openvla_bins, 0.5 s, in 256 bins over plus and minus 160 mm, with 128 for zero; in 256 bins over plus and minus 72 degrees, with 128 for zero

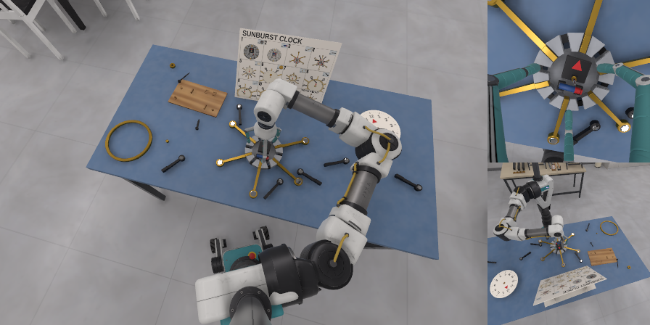R 79 -65 963, 1 36 93, 88 44 -18, 111, tips 0 -62 200, 53 31 200, -54 31 200. Base. Camera 1752, 0 -36 -93

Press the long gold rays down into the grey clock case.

126 128 128 129 134 143 163 128 128 128 128 128 128 128 128 128 128 128 128
